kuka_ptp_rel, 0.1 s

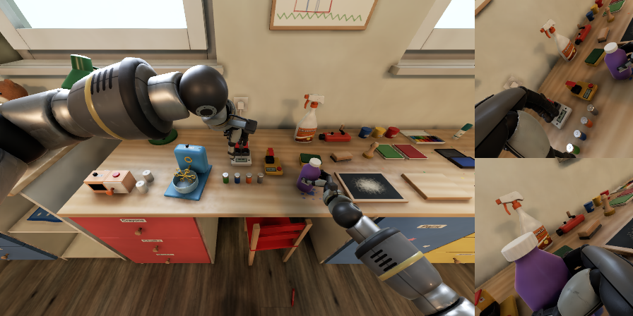R joints 21 42 -20 100 -20 -25 141, 669 -286 77, 74 58 -34, 62 -78 0, 52, tips 13 9 104, 17 74 105, 3 74 105, -11 74 102, -22 70 93. L joints 108 33 -80 119 60 -80 62, 582 -1 286, 0 0 -100, -91 41 0, 51, tips 13 -8 105, 20 -71 106, 5 -71 105, -8 -34 56, -17 -32 50. Torso joints 190. Camera 251 0 552, 74 0 -67, 0 -100 0

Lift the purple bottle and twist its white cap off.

R: GRIP(36.4)
R: SET_ring({ring_x -0.1, ring_y -1.0, ring_z 0.0})
L: GRIP(50.9)
